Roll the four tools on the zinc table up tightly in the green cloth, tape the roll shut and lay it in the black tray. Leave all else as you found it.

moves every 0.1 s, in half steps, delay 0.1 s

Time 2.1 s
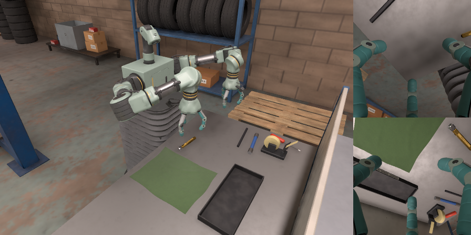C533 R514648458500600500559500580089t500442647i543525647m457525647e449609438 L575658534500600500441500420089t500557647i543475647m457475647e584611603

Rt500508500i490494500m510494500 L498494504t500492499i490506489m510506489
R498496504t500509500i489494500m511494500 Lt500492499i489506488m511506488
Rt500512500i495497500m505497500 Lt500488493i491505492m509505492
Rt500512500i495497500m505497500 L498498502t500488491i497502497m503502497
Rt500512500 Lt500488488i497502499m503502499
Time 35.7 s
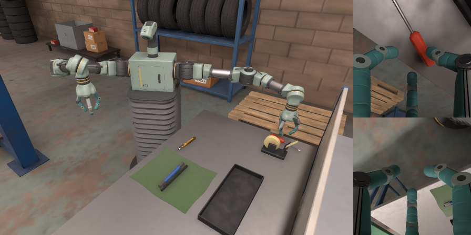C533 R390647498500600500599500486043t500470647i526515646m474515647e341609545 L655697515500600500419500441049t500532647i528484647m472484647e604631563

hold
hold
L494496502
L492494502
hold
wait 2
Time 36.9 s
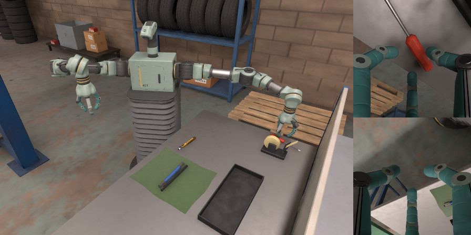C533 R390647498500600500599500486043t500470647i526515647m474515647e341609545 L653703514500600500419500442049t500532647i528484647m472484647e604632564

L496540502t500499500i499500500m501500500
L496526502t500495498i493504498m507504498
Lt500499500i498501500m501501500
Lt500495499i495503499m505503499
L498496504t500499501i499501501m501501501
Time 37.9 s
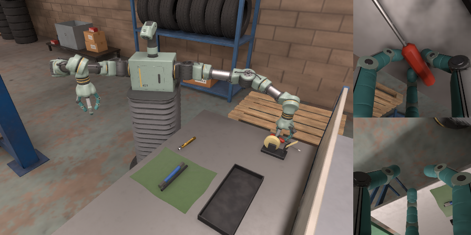C533 R390647499500600500599500486043t500470647i526515646m474515647e341609545 L653711514500600500419500441030t500525647i519489647m481489647e604634562

Lt500489497i493504497m508505497
Lt500482493i487509492m517510492
Lt500479491i481512488m521513488
Li484513489m516513490
Lt500482492m512512492
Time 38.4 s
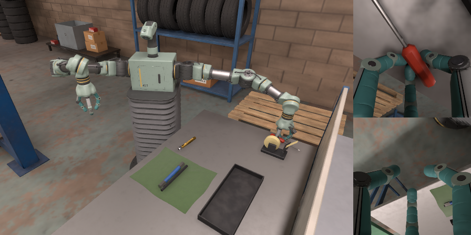C533 R390647498500600500599500486043t500470647i526515647m474515647e341609545 L653711514500600500419500442017t500522646i509490643m491490643e603634562

Li492512494m508512494
Li493512494m507512494
hold
L498492502i494513494m506513494
L498466502
L494438504
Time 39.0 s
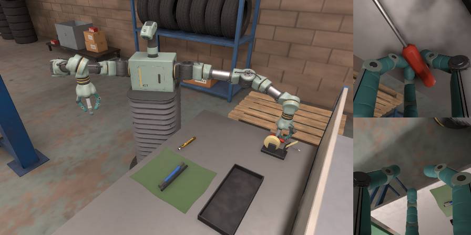C533 R390647498500600500599500486043t500470647i526515646m474515647e341609545 L653711514500600500419500442015t500522646i508490643m493490643e603634562

L476410514500502500500t500481491i495514494m505514494
L458396527
L435386539e516516598
L415382549e512528600
L391388542500504502500i496514495m504515494
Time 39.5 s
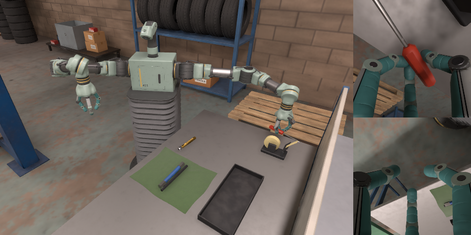C533 R390647498500600500599500486043t500470647i526515647m474515647e341609545 L647695517500600500418500442015t500523647i508490643m492490643e606633575

L368400526500512504500
L352428491502524506500e502482518
L343460457502536510500t500480491i497514495
L343488427504544512500
L344504413502546514500t500480490i498515495m503515495
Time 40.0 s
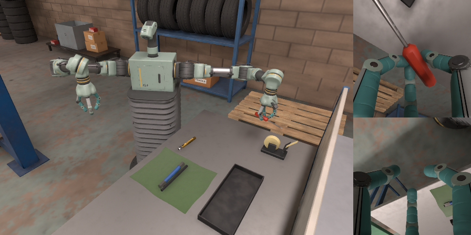C533 R390647499500600500599500486043t500470647i526515646m474515647e341608545 L621676520498600499413498451015t500523647i508491643m492491643e607635587

L346512407502546514500
L346512409500546514500
L346512409500546514500
L346512409500544514500t500479490i499514496m502515495
L346512407500544514500
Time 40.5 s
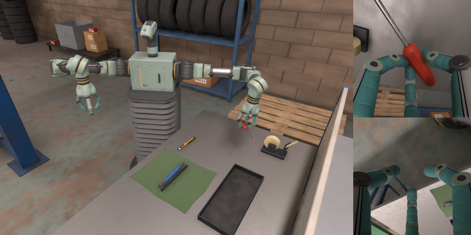C533 R390647498500600500599500486043t500470647i526515647m474515647e341608545 L589678501490599503402490483015t500524647i508492643m492491643e605629568

L348512407500544514500
L348512407500544514500t500478490i499514496m501515495
L348510407500544512500
L348510407498544512500
L350510409498544512500
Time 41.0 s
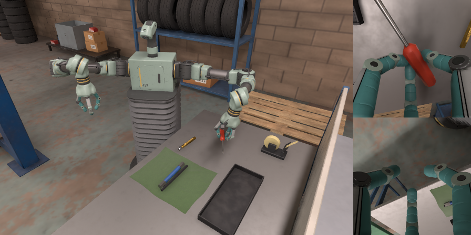C533 R390647498500600500599500486043t500470647i526515646m474515647e341608545 L558682481482598509403481514015t500524647i509492643m492491643e594626541

L352518409498544512500
L354526408498544512500
L360546406498540512500
L368566408498536510500
L387580418500530508500
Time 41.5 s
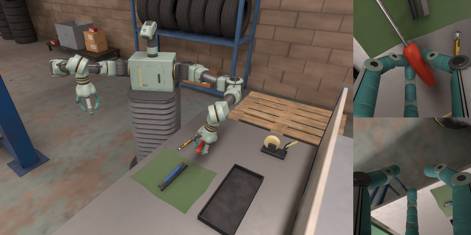C533 R390647498500600500599500486043t500470647i526515646m474515647e341608545 L527687461477596515414473544015t500524647i509492643m492491643e571627516

L407582430498526506500
L435572451498518506500
L461560471
L484550488498504502500
L496544498t500480490i498510496m502511496
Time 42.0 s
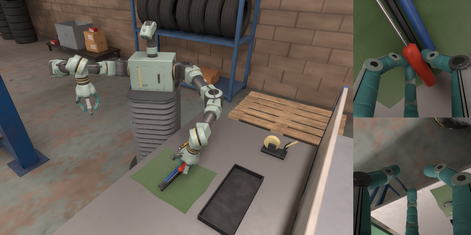C533 R389647498500600500599500486043t500470647i526515646m474515647e341608545 L507703447476595519425469558015t500524647i509492643m492491643e546637502

L500532502t500491497i499504499m501504499
L502518504t500501500i501500500m499500500
Lt500502500i502500500m498500500
Lt500503500i503499500m497499500
Lt500503499i504498500m496499500
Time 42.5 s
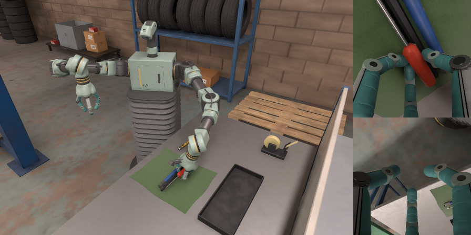C533 R390647498500600500599500486043t500470647i526515646m474515647e341608545 L507709446475595519425469559019t500526647i509490643m491490643e543641501

Lt500504500i510496502m490496502
Lt500502500i510497503m488497503
Lt500499500i509498502m487497503
Lt500498500m489498502
Lt500498500i503500501m496500501
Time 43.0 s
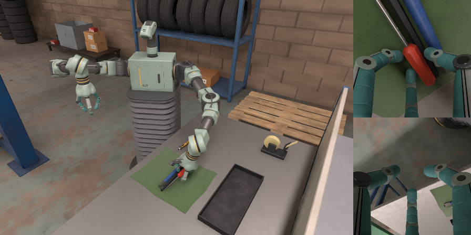C533 R390647498500600500599500486043t500470647i526515646m474515647e341608545 L507710446475595519425469559036t500529647i520487646m479486646e543641501

Li502500501m501500500
hold
Li501500500
Lm501501500
hold
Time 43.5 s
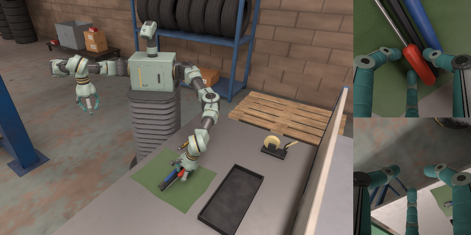C533 R390647498500600500599500486043t500470647i526515647m474515647e341608545 L507709446475595519425469559039t500527647i523486647m476486647e543641501

hold
hold
hold
L502498506
hold
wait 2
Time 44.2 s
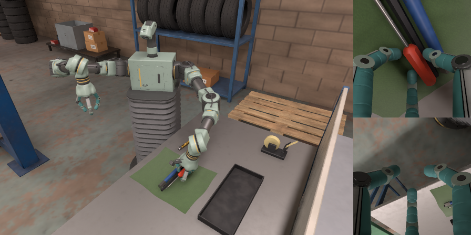C533 R390647498500600500599500486043t500470647i526515647m474515647e341608545 L507710446475595519425469559038t500527647i524486647m476486647e543641502

hold
L504472502
L508446504500496500500
L510426514502478498500
L509426534506456494500
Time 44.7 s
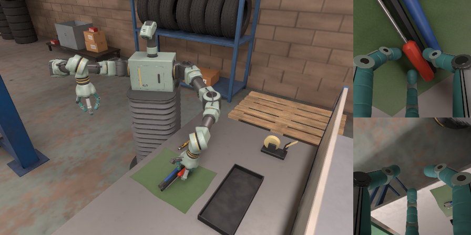C533 R390647498500600500599500486043t500470647i526515646m474515647e341608545 L508705446475595519424469558038t500527647i524486647m476486647e544639502

L509442554510430492500
L507456570512414492500
L507474576512404492500
L505484578512400490500
L503492578512398490500
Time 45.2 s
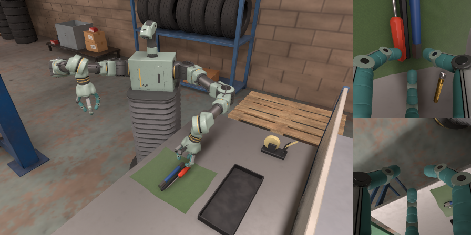C533 R390647499500600500599500486043t500470647i526515647m474515647e341608545 L510695457473596511404472509038t500527647i524486647m476487647e562634509

L501496578514398490500
L501496578514398492500
L503496578514398492500
L503498578514398490500
L503498578514398490500
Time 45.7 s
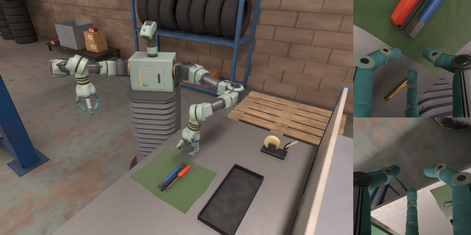C533 R390647498500600500599500486043t500470647i526515646m474515647e341608545 L510694473476597500422481440038t500527647i524486647m476487647e576637520

L501498578514398490500
L503496576512398490500
L503498576512398490500
L503498576514398490500
L501500576514400490500
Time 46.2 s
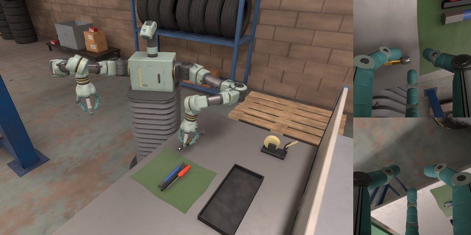C533 R390647498500600500599500486043t500470647i526515647m474515647e341608545 L511695488486599494482491402038t500527647i524486647m476487647e582638525

L501500576514400490500
L501504576512400490500
L503508574512400490500
L503512566512410490500e494518494
L503512554510426492500e494512494
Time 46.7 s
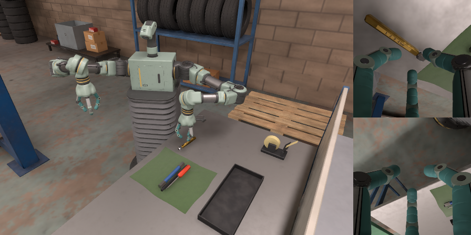C533 R390647498500600500599500486043t500470647i526515646m474515647e341608545 L512696504497600497552499414038t500527647i524486647m476487647e582642526

L501508536506454496500e494510496
hold
hold
hold
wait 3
L500498500
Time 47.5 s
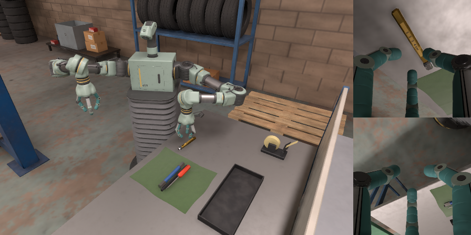C533 R390647498500600500599500486043t500470647i526515646m474515647e341608545 L513697509500600500572500431038t500527647i524486647m476487647e581644525

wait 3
L496520496
L492542492500498500500
L492556492
L494554494t500496500i496502500m504502500
L498548498t500495500i496503500
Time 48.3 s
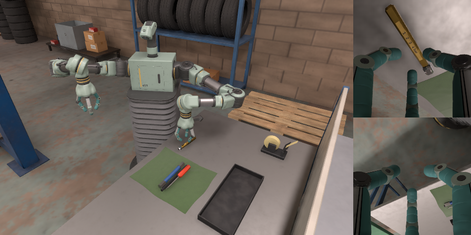C533 R390647498500600500599500486043t500470647i526515647m474515647e341608545 L512704508500600500573500431038t500527647i524486647m477487647e580647525

L498542500t500499500i499501500m502501500
L500528502t500494498i493504497m507504497
Lt500499500i499500500m501500500
L500502502t500495499i494504498m506503498
Lt500492497i490506496m510506496
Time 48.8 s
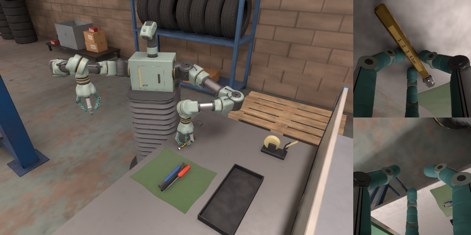C533 R390647499500600500599500486043t500470647i526515646m474515647e341608545 L511711508500600500573500431025t500521646i518489646m482490646e580651526

Lt500486494i483510491m517510491
Lt500485493i484510490m516510490
Lt500484493i489509493m511510493
Lt500483492i494509496m506509496
Li495510496m505510496
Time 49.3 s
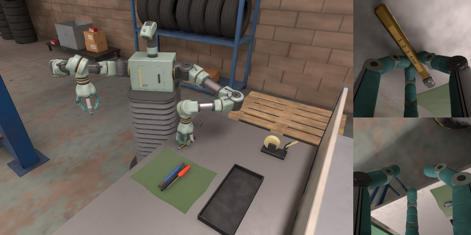C533 R390647498500600500599500486043t500470647i526515646m474515647e341608545 L511711508500600500573500431009t500518645i507492642m494492642e580651526

Lt500484492i495511495m505511495
hold
L500494502i496512495m504512495
L500470502
L500442496
L496418474i497513495m503512495
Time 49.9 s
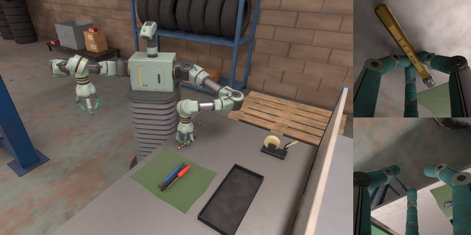C533 R390647498500600500599500486043t500470647i526515647m474515647e341608545 L511709508500600500573500431009t500518645i507493642m494493642e580651526

L491412444502498502500
L484430400504496504500i498513496m502513496
L480452362506494506500
L477476340506494506500
L475488332506494506500t500482491i499513496m501513496
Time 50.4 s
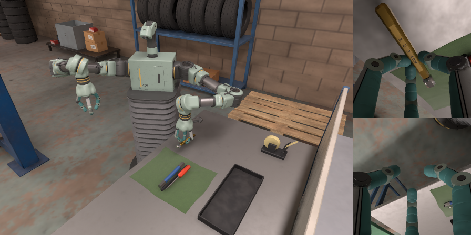C533 R390647499500600500599500486043t500470647i526515646m474515647e341608545 L509695490497600502574504433009t500519646i507494642m493493642e575643520

L475496332504494506500
L477498338504494508500
L479502352502494506500i500513496m499513496
L482506370502494506500
L484510384502496504500
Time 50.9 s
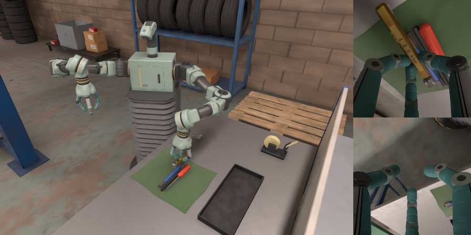C533 R390647498500600500599500486043t500470647i526515646m474515647e341608545 L504695456492599507577511437009t500519646i507494643m493494642e557640507

L486520402502496504500
L489532418
L491540436500498502500
L495544456
L498544476
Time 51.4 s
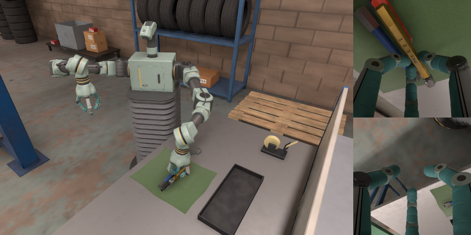C533 R390647498500600500599500486043t500470647i526515647m474515647e341608545 L500701437489599510578515439009t500519646i507494643m493494642e534639499

L502544492
L502540502t500486493i500508498m500508498
L502528506t500496498i500503499m500503499
Lt500501500i501500500m499500500
Lt500502500i502499500m498499500
